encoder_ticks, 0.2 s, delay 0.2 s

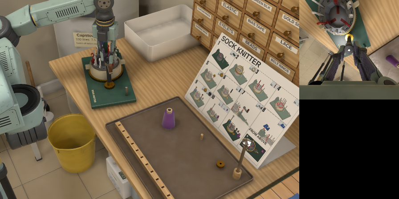R joints -90 105 74 103 71 102 -66, 602 274 172, 0 0 -100, 76 -65 0, 23. Torso joints 608. Base. Camera 195 -811 1016, 35 64 -68, 88 -47 2
1022,3248,2886,3219,2855,3209,1295,23,608,0,0,2048

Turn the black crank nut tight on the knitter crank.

1023,3251,2889,3218,2855,3205,1887,0,608,0,0,2048
